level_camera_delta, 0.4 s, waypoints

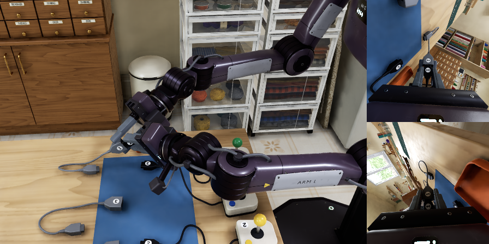R -151 587 653, -66 41 -63, 49 87 4, 29. L -119 569 637, -73 38 58, -49 -87 -5, 21. Camera 648, 0 62 78, 100 0 0

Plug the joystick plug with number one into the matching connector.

R500500500500500500471 L499501500500500500479
